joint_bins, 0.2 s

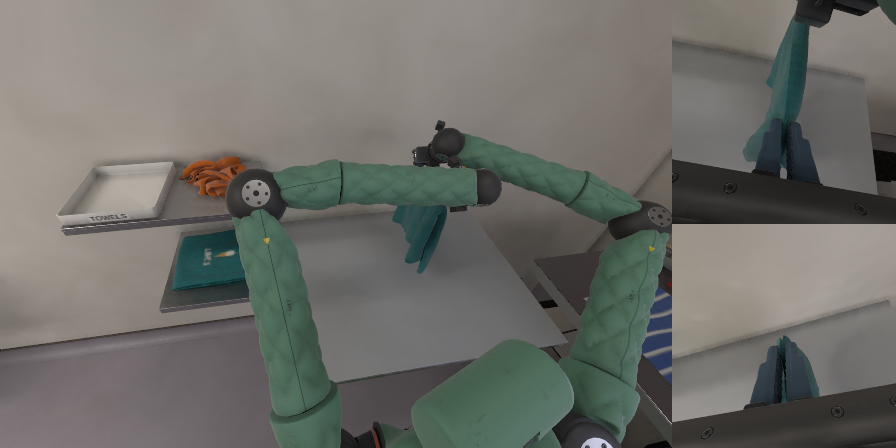R joints 124 39 -99 100 -102 76 62, 869 -150 407, 70 0 -71, 0 -100 0, 6. L joints 135 15 -97 109 87 -83 -86, 662 -148 406, 71 0 -71, 0 -100 0, 7. Torso joints 498. Base. Camera -29 252 966, 73 -9 -67, -11 -99 2

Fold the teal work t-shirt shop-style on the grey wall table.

128 124 127 128 126 131 129 12 126 133 128 132 126 131 131 17 128 128 128 128
